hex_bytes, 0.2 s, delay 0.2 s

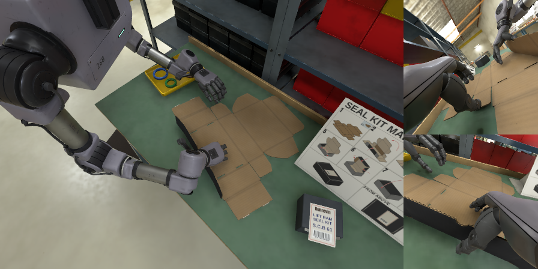R -28 814 412, -21 93 30, 87 4 49, 95, tips 15 -6 124, 26 104 125, 5 104 125, -16 103 122, -39 101 104. L 4 785 662, 39 78 -49, -48 63 61, 50, tips 15 -15 124, 23 -79 125, 5 -79 125, -14 -80 122, -35 -80 110. Base. Camera 841, -5 85 52, 100 6 0

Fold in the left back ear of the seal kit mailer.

80080080080080080002A80F7FF8008008008008008008008008107F58008008008058047FE83B8087F97B0800800800800800800800800800800800800800800800800800800
